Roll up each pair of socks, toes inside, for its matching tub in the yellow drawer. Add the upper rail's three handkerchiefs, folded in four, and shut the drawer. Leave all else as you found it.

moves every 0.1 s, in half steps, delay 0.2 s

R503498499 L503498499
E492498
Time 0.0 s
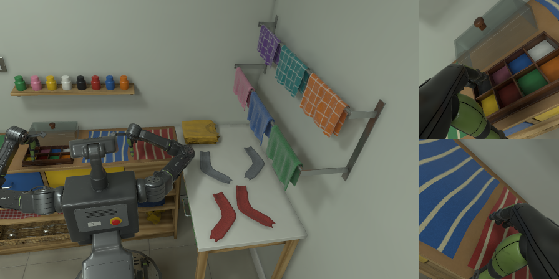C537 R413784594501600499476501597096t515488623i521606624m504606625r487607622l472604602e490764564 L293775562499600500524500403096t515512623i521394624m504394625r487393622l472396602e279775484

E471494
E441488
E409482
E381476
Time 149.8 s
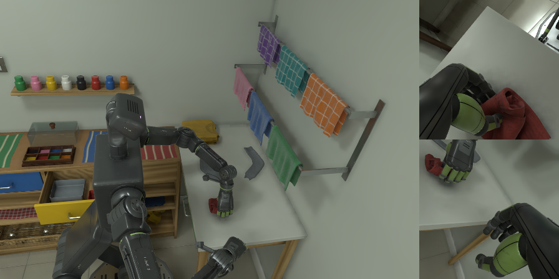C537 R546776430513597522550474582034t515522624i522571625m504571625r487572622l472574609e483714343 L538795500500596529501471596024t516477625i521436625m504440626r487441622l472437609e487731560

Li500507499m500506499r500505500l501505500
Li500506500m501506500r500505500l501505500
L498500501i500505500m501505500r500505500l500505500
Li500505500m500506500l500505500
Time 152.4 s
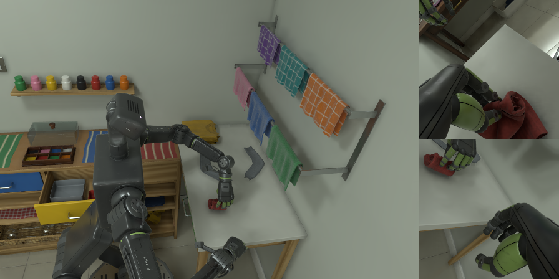C537 R546776430513597522550474582034t515522624i522571625m504571625r487572622l472574609e483714343 L538787503500600503493497600003t516470625i527452625m504452626r487453622l473451609e480733569

L496488517472494497500
L495490519472494495500i498514494
L493494519472494497500
L494494517472494497500
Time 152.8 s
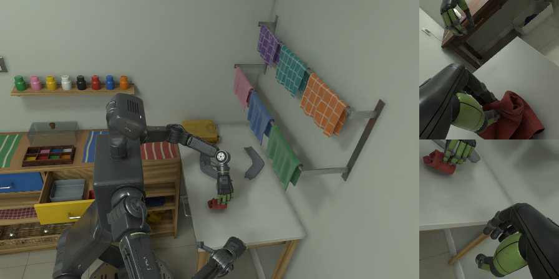C537 R546776430513597522550474582034t515522624i522571625m504571625r487572622l472574609e483714343 L537784506503598482488519598004t514469625i520450625m504451627r487453622l473451609e472737574

L495496519472494495500
L495498521472494495500
L493498521472494495500e472522505
L491498518470496495500e472522503
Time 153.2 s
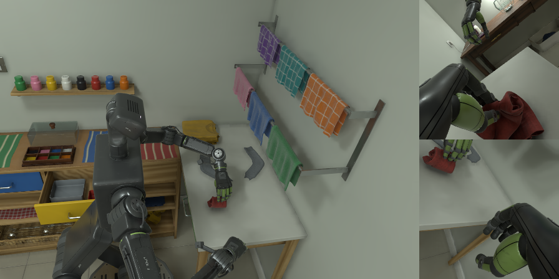C537 R546776430513597522550474582034t515522624i522571625m504571625r487572622l472574609e483714343 L536783509507592461485539591003t514469625i520451625m504451627r487453622l473451609e465743577

L493500519473494493500
L493500519475494494500
L494500517478496497500
L495500511482496498500
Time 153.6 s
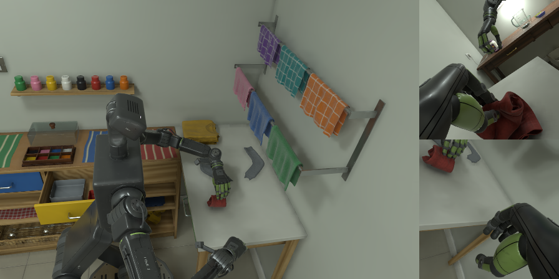C537 R546776430513597522550474583034t515522624i522571625m504571625r487572622l472574609e483715343 L536782512512582444483558580003t514469625i520451625m504451627r487453622l473451609e458748577

L496500507488496497500
hold
hold
hold
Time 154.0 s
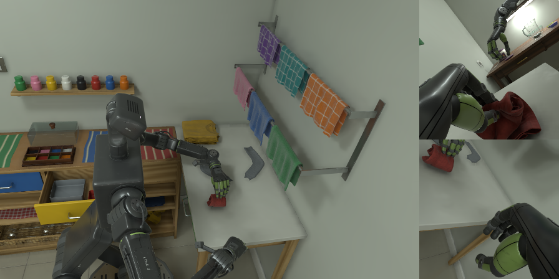C537 R546776430513597522550474582034t515522624i521571625m504571625r487572622l472574609e483715343 L535782514516574435483567572003t514469625i520451625m504451627r487453622l473451609e455752576

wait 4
L497500505494500499500
L495502513490500498500
L493504519486502497500
L493506521484502496500
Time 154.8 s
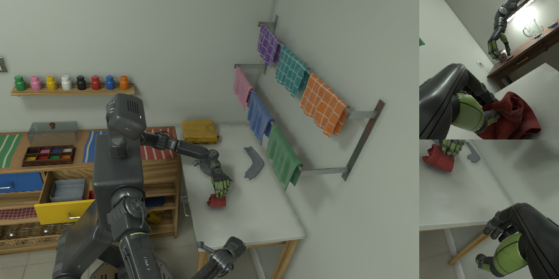C537 R546776430513597522550474582034t515522624i522571625m504571625r487572622l472574609e483715343 L535782514516573434483568571003t514469625i520451625m504451627r487453622l473451609e454752576

L492510523486500497500
L492510523488500497500
L493510521492500498500
L493512519494500499500
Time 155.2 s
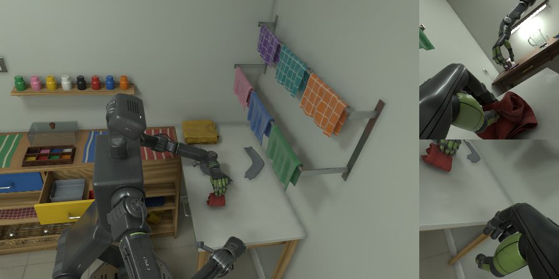C537 R546776430513597522550474583034t515522624i521571625m504571625r487572622l472574609e483715343 L534784519517566427485575564003t514469625i520451625m504451627r487453622l473451609e453755574

L494514517
L495512513498500500500
L496510509
L496508507
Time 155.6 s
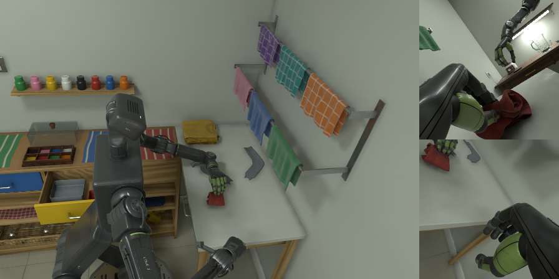C537 R546776430513597522550474583034t515522624i522571625m504571625r487572622l472574609e483715343 L533787523518562424486578560003t514469625i520451625m504451627r487453622l473451609e453756572

hold
hold
hold
Lt503477493i499512495m501507496r500499500
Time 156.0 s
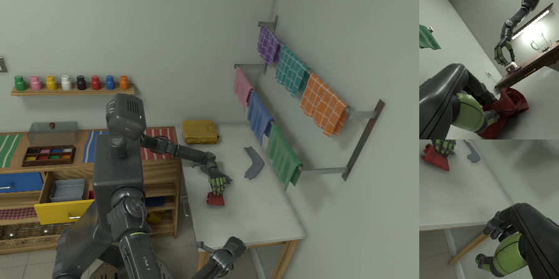C537 R546776430513597522550474582034t515522624i522571625m504571625r487572622l472574609e483715343 L533789524518562423486579560003t514469625i520451625m504451627r487453622l473451609e454757572

Lt503484496i500504498m500501497r500495500l499495500
L498496501t502492499i501495500m500494499r500490500l500493500
L498496501502500500500t502496500i502493500m500491499l499491500
L498498501504500501500t502498499i501489499m501491499r500491500l501493500
L498498501504500501500i501492498m501493498l500493500
Lt501502499i500492498m500495499r500495500l500494500
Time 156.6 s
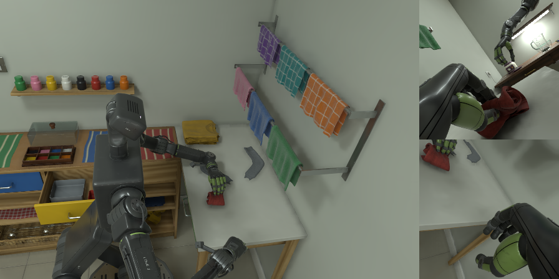C537 R546776430513597522550474583034t515522624i522571625m504571625r487572622l472574609e483715343 L533788524518562424486578561008t514467625i521444626m504444626r487445622l472444609e453757572

L498496501504500501500t500505500i500495500m500496501r500495500l500493500
Li500499501
L499498504504500499500i500500501r500496500l500497500
L497498512512500501500e498484516
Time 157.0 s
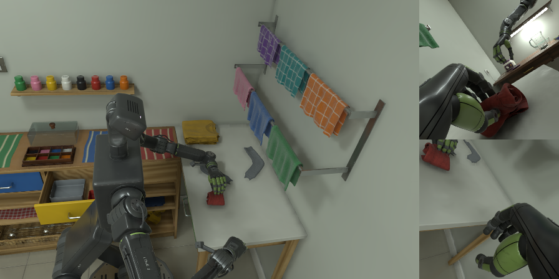C537 R546776430513597522550474583034t515522624i522571625m504571625r487572622l472574609e483715343 L533788525517565426485576563018t515469624i521434624m504436625r487438622l472435609e453756573

L493496519519500505500t500501500e496474526
L492494523523500506500e493472527
L493494521527500507500t500501500m500499499l500499500e493470527
L495488513529500507500
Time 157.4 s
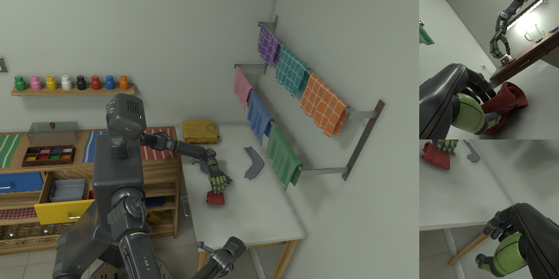C537 R546776430513597522550474582034t515522624i522571625m504571625r487572622l472574609e483715343 L532788527516571432484570569022t515471624i521434625m504435626r487434622l472433609e452753576

L499478504527500507500t500503500i500497500m500497500r500498500l500497500
L499468498528500505500
L499460498528500505500t500503500i500497500m500497500r500497500l500497500
L501458496527498507500
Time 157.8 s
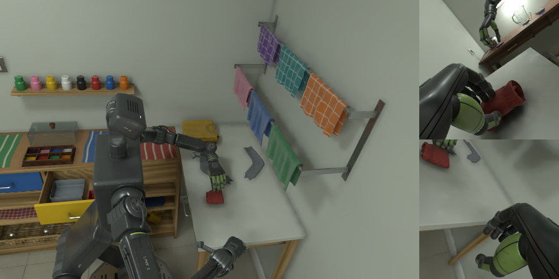C537 R546776430513597522550474583034t515522624i521571625m504571625r487572622l472574609e483715343 L531787530512584448480554582024t515473624i521434625m504434625r487433622l472431609e451746582

L503464497527496509500t500502500i500499500r501498500l500498500
L505468495527496509500t500501500l500499500
L509470496527494507500t500501500i500499500m500499500r500499500l500499500
L511474497525494506500
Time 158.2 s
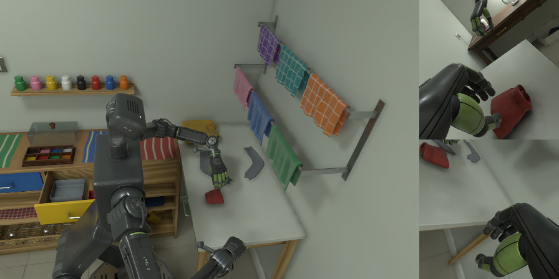C537 R546776430513597522550474583034t515522624i522571625m504571625r487572622l472574609e483715343 L532779530508594467477534591030t515475624i521431625m504431625r487430622l472428609e453738586

L509478496521494505500
L507484496516494504500
L504490499512494503500e515482499
L502494500
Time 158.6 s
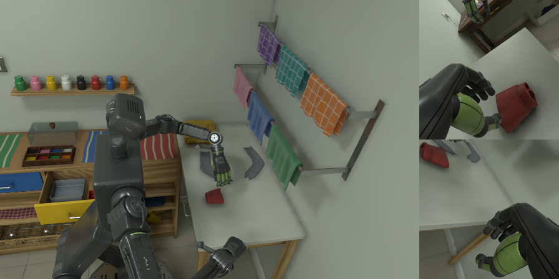C537 R546776430513597522550474583034t515522624i521571625m504571625r487572622l472574609e483715343 L534774530504599486471515595031t515476624i521430625m504430625r487429622l472427609e458732587

L500496502502500500500
hold
hold
L498498500 B501500501
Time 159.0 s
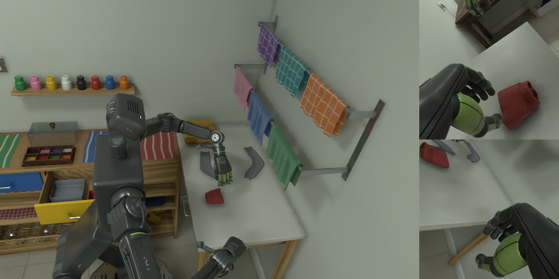C537 R546776430513597522550474583034t515522624i522571625m504571625r487572622l472574609e483715343 L535773530503600492469509595031t515476624i521430625m504430625r487429622l472427609e460729587

B508504507
B520511519
B532518532
B541524541
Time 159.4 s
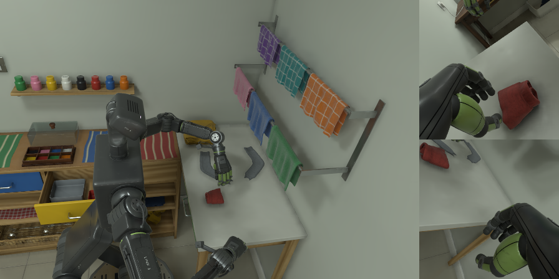C537 R546776431514597522550474583034t515522624i521571625m504571625r487572622l472574609e485715344 L535773531503600492468509594031t515476624i521430625m504430625r487429622l472427609e460729588

B546527545
B546526544
B539522538
B529517529
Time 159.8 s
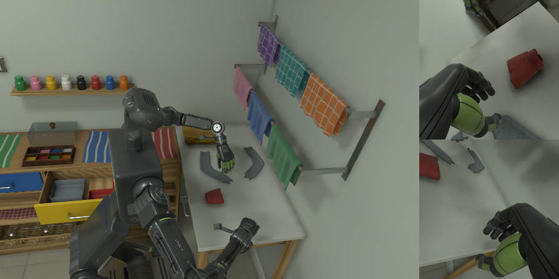C537 R564776459511597523540474588034t515522624i521571625m504571625r487572622l472574609e512715365 L541774558504600492458509590031t515476624i521430625m504430625r487429622l472427609e459729604

B515509516
hold
hold
R498500495502500501500
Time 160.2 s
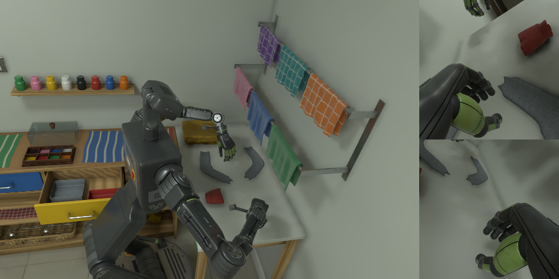C537 R575776483508597524532475591034t515522624i522571625m504571625r487572622l472574609e531714383 L543774579505600492450509586031t515476624i521430625m504430625r487429622l472427609e457729617

hold
hold
R502498505
hold
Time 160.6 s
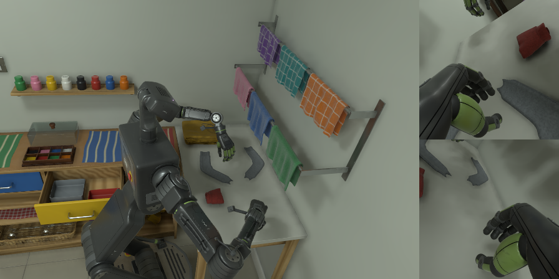C537 R573776481508597525532474591034t515522624i522571625m504571625r487572622l472574609e531715383 L542773577505600493450509586031t515476624i521430625m504430625r487429622l472427609e457729617

hold
hold
hold
R500500513500504500500 L499502506500494500500
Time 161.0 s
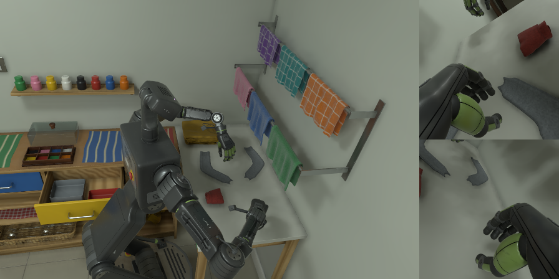C537 R574776482508597524532474591034t515522624i522571625m504571625r487572622l472574609e531715383 L543773578505600492450509586031t515476624i521430625m504430625r487429622l472427609e457729617

R499502529497508501500t500502500i499499500r500498500l500499500 L500504513498486499500r500501500l500501500
R496506545497512501500t500506499i499497500m500498500 L501508521499478497500t501494499i499502500m500501500
R497506556497518501500t500501500i500499500m500499500r500498500l500498500 L503510526499474497500t500498500i500502500m500502500r500502500l500502500
R498506564497520501500t501506499i500497499m500498499l500498500 L506510529499472497500t501495500i500502500m500501500
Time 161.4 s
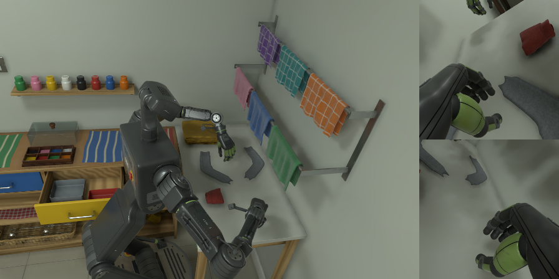C537 R574777484508597524535475590034t515523624i521571625m504571625r487572621l472574609e533716385 L543774579505600492445509583031t515476624i521430625m504430625r487429622l472427609e456729617

R500506564496520498500t500499500i500499500m500499500r500498500l500498500 L511510532498470499500t500502500i500499500r500502500l500502500
R502508565498520499500t500505499i500497500m500498500l500498500 L514510531498470499500t500495499i500503500m500501500r500501500l500501500
R502508565497522501500t500499501i500499501m500498501r500498500l500498500 L517510533499470497500t500502500i500499500m500499500r500501500l500501500
R501506567497522501500t500505500i500498500m500499500 L519512534499470497500t500495500i500503500m500501500
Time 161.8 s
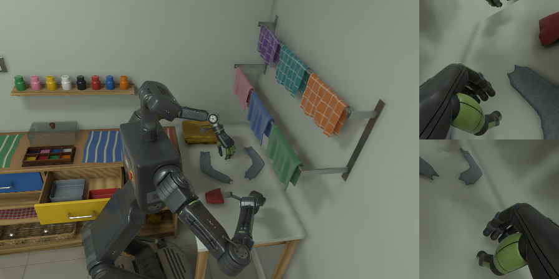C537 R574779497511597520547477586026t515527624i521568625m504569625r487570621l472571609e539726394 L545777585508599493429511570026t515472624i521432625m504431625r487432622l472429609e452730618

R500506569497522501500t500498501i500499500r500499500 L521512535500472500500t500503501i500499500m499500500r500501500l500501500
R502508570497522501500t500499500i500500499m500499500 L524510534500472500500t500496499i500503499m500502499
R503510571497522501500i500501500 L525508535501470498500t500502500i500501500m500502500
R503508572497522501500i500501500e517534593 L525510535501470498500
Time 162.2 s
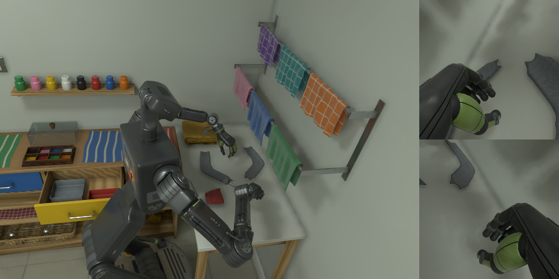C537 R575781512512598516560480577023t515529624i521566625m504568625r487568621l472570609e545738409 L549780592510599494416512552023t515471624i521433625m504432625r487433622l472430609e451731618

R503508572498524504500e515526596 L529510536500470500500
R504508573498524504500 L533508538500472500500
R504508573497524501500 L535508537500472500500e528498493
R505506576497524501500 L542508538500470500500
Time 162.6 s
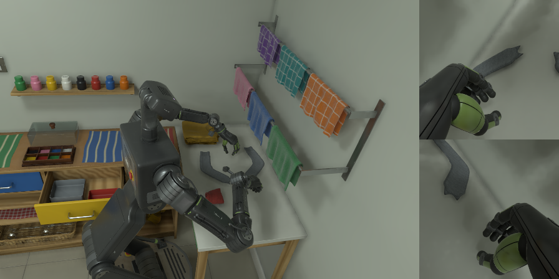C537 R576783528513599512573483566025t515527624i521567625m504567625r487567621l472570609e549746429 L556782601511599496406512532023t515472624i521434625m504434625r487433622l472431609e453731617

R505508576498524504500 L545508540502470501500
R508508575498526504500 L549508542502470501500
R508506575499526502500 L553506542502470501500
R508506575499526502500 L557506543502472501500
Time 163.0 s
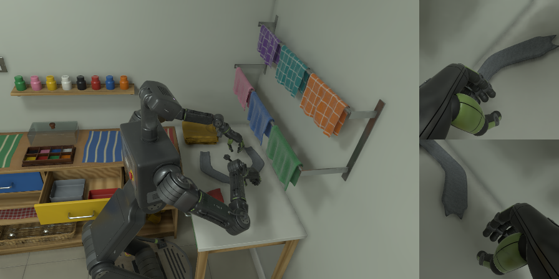C537 R577786545512599507584486552025t515527624i521567625m504567625r487567621l472570609e548750451 L565785610511599498401511510023t515472624i521434625m504434625r487433622l472431609e461731615

R509506573499526502500 L559506544502472501500
R508506571501524503500e476466600 L556506541501472503500
R508506562500522504500e480452591 L552504534501476503500
R507502546499518502500e484452574 L541502526502482501500
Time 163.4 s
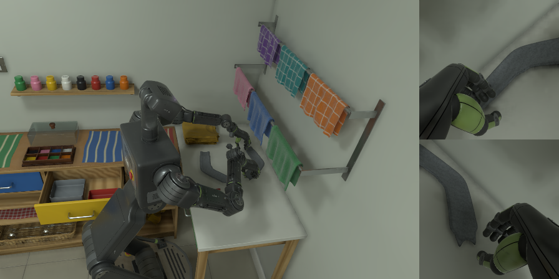C537 R580788562510599503593489534025t515527624i521567625m504567625r487567621l472570609e543748474 L577787620510599500401510489023t515472624i521434625m504434625r487433622l472431609e474732609

R503502530500512500500e487462554 L527500518502486501500
R502498514500506500500 L514496509
L503496499503498499500
hold
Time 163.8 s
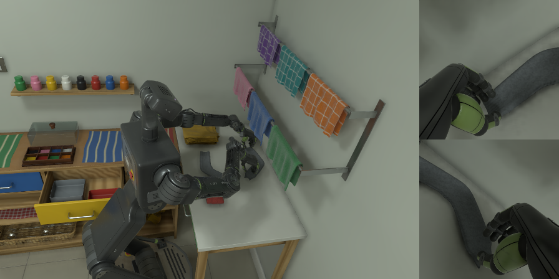C537 R581790573509600501597491521025t515527624i521567625m504567625r487567621l472570609e540739490 L587788627508600501404508474023t515472624i521434625m504434625r487433622l472431609e487730599

hold
hold
hold
R500498496 L496496494
R503498495 L497496492
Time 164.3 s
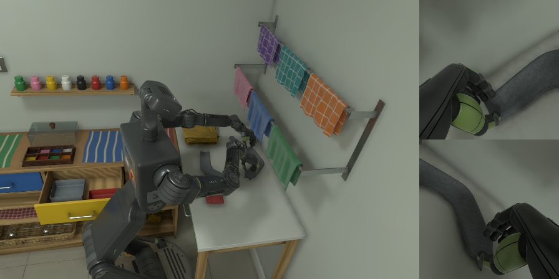C537 R581790574508600501598492520025t515527624i521567625m504567625r487567621l472570609e539738491 L588788628509600502404509473023t515472624i521434625m504434625r487433622l472431609e488729598

R503498495 L496496494
L496496494
hold
hold
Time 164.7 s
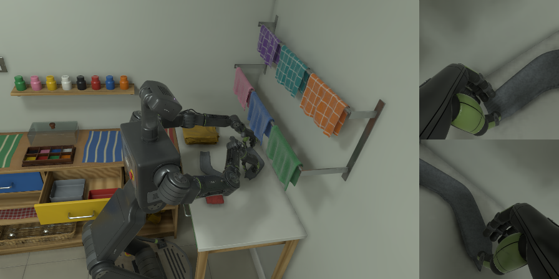C537 R582790573508600501598492520025t515527624i521567625m504567625r487567621l472570609e540738491 L588788627509600502404509473023t515472624i521434625m504434625r487433622l472431609e488730599

R499508497 L499508497
R499520497e496500505 L499520497
R499526497e496498507 L500526496
R501522498503502499500e495498506 L499522497
